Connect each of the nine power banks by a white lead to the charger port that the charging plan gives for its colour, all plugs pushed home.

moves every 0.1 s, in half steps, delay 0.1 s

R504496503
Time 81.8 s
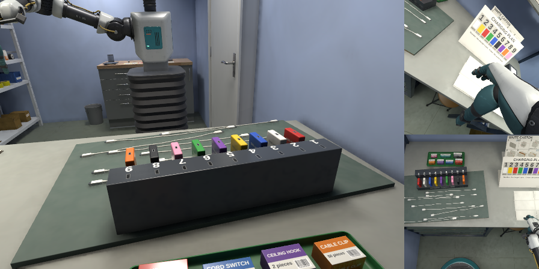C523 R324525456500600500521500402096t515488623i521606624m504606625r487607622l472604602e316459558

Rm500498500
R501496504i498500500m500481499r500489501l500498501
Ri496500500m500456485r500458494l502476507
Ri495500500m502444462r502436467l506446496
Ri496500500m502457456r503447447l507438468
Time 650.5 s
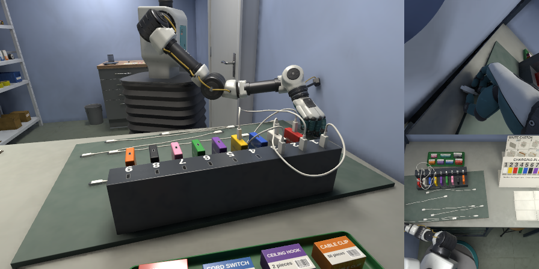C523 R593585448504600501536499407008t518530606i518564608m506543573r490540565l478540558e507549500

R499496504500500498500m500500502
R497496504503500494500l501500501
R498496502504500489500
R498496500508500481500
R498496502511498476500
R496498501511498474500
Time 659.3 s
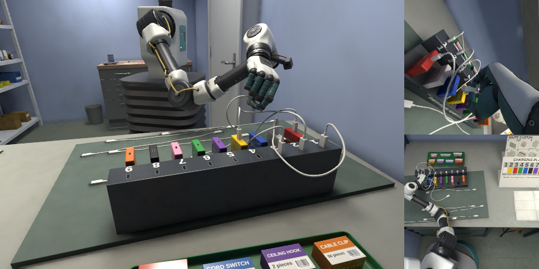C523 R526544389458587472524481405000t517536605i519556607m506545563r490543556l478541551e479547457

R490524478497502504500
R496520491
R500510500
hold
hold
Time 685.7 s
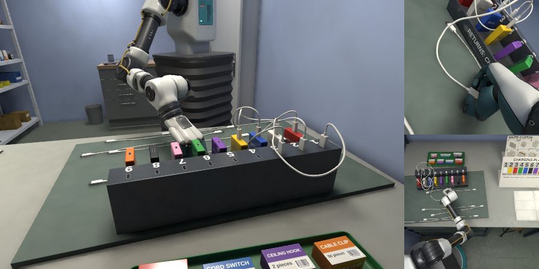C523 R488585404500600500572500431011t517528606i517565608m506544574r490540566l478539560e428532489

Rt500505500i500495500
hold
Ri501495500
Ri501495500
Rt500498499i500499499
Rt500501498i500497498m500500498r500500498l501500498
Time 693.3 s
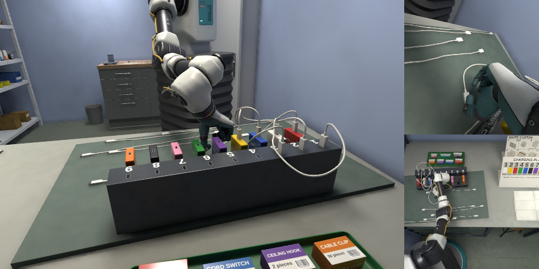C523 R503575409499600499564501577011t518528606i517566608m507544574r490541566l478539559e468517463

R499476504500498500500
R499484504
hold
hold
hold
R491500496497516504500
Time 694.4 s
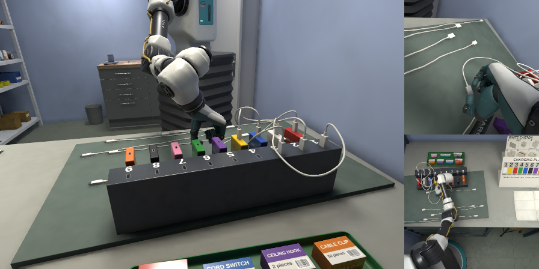C523 R496574406491600498586509550011t518528606i517566608m507544574r490541566l479539559e452522467

R474476509502578498500
R486470522507578495500
R501470539514576492500
R511476551520576493500
R515492550520576500500
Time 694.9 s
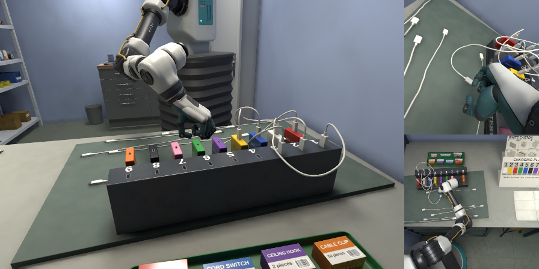C523 R491568410494599509599507487011t518528606i517566608m507544574r490540566l479539559e427522476

R515506541519576506500
R511516527514576511500
R505518515510576512500
R502514509506578511500
R501508506501578506500
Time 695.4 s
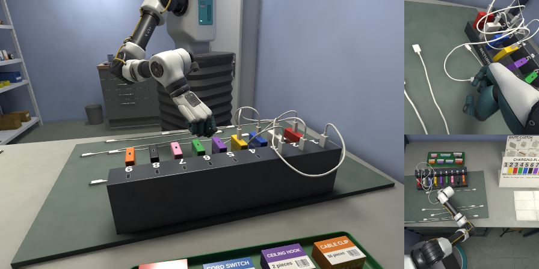C523 R494571418500597523569517430011t518528606i517566608m507544574r490541566l479539559e427530486

R499500504498580502500
R497494504493578497500
R496486501489576494500
R494482501487576492500
R490476500486576487500
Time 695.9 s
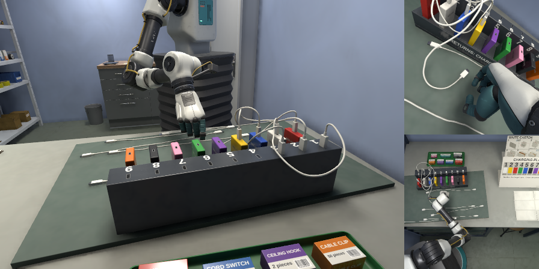C523 R494570418515598514510512401011t518528606i517566608m507544574r490541566l479539559e434538498

R489478496485576485500
R486488487486576485500
R488500479492576488500
R493516472498578489500
R500530467503578493500
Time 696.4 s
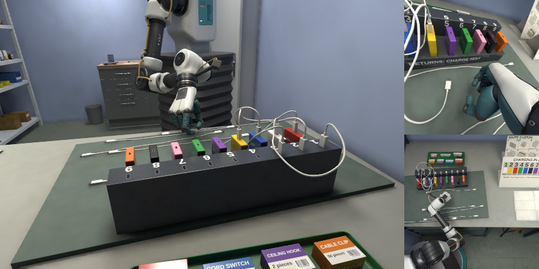C523 R490568414528595489448506415011t518528606i517566608m507544574r490540566l479539559e447543504

R510536469505578495500
R519532473504578499500
R532524484502578502500
R540514491499576506500
R547502501497568507500
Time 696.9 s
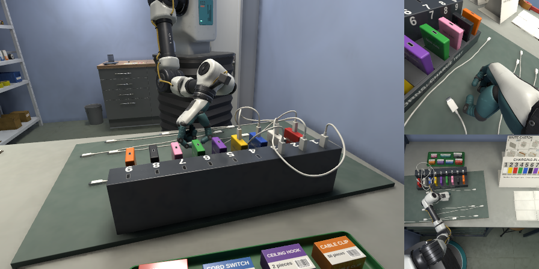C523 R494576407518595475406509467011t518528606i517566608m507544574r490541566l479539559e473540496

R546490506492558511500
R539484509492544511500
R531482510492530509500
R517486507495516505500
hold
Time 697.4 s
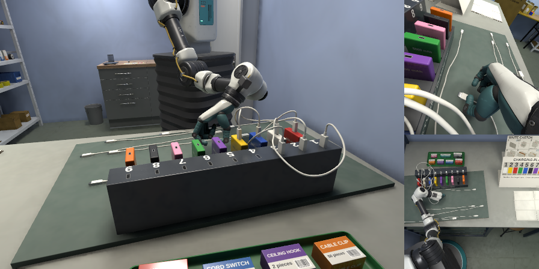C523 R503574408498594466400500507011t518528606i517566608m507544574r490541566l479539559e489533491

hold
hold
hold
hold
R500498502
R500498500
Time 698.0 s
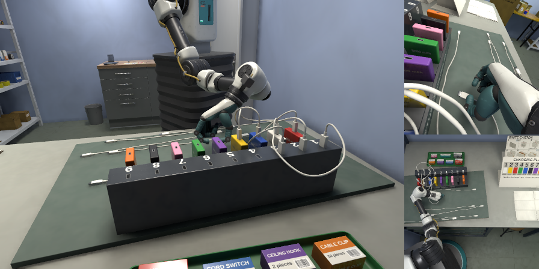C523 R504574408497594466400500508011t518528606i517566608m507544574r490541566l479539559e490533491

hold
hold
hold
R499506504494500501500
R499518504487498502500
R499530506483498503500
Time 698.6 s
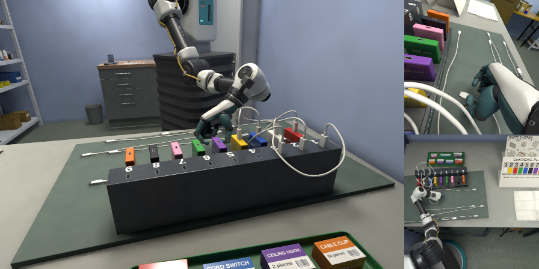C523 R503576407497593462400500508011t518528606i517566608m507544574r490540566l479539559e489534492

R499534506481498503500
R499530504485498503500
R502524502
R502516502
R502510502
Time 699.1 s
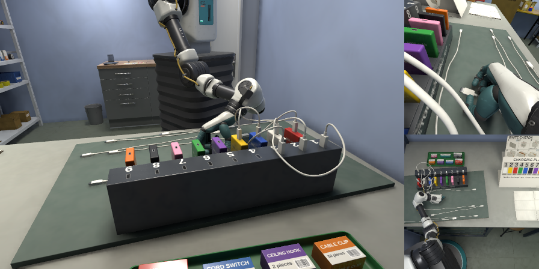C523 R503583407495589454400498507011t518528606i517566608m507544574r490541566l479539559e489535495

R500506502
R500504502
hold
hold
hold
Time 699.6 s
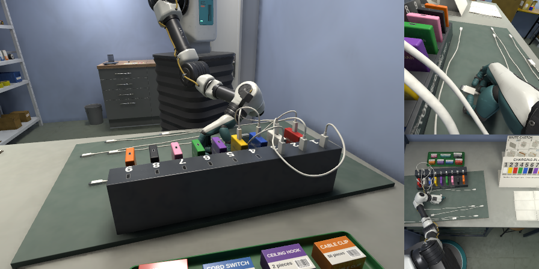C523 R503585407496589454400498507011t518529606i517566608m507544574r490541566l479539559e489535495

hold
hold
Rt500501501i500498500
Rt500503499i501497498
Rt500505498i501494497m500500497r500500497l500501498
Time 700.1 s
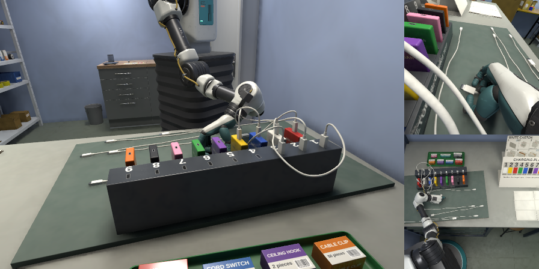C523 R503585407496589454400498507010t518529606i518565608m507544574r490541566l479539559e489535495

Rt500501500i500499500m499500500r499500500l500501500
Rt500499501l500500501
Ri500503502m500500502r500500502
Rt500498501
Ri500501500
hold
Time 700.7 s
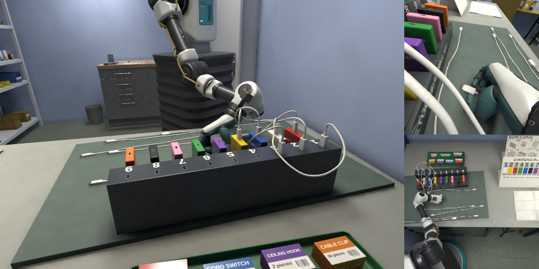C523 R503585407496589454400498507009t518530607i518565608m506544574r490540566l479539560e489535495

hold
hold
R500496502
Rt499498501
Rt499498500
hold
Rt499500500
hold
hold
hold
Rt500501500
hold
hold
hold
R500496502
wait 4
Rt500505500i500495500
hold
Ri500495500
Rt500498499i500499499
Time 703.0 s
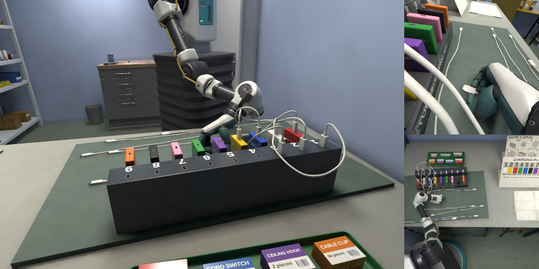C523 R503584407495589454400498507004t517533607i518561608m506544574r490540566l479539560e489535495

Rt501501498i501497498m500500499r500500499l500500499
Rt501504497i501494497m500500497r500500497l501500497
Rt501507497i501493497
Rm500500497r500500497
Rt500508497i501493497m500500497r500500497l501500497
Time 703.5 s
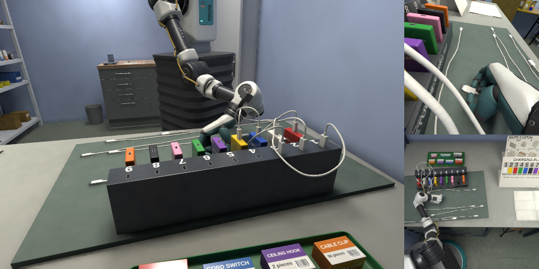C523 R503585407495589454400498507004t518533606i518560607m507544571r490540563l479539557e489535495

Rm500500497
Ri501492497m500500497r500500497
Rm500500497r500500497l500500498
hold
Ri502492496m500500497r499500497l500501498
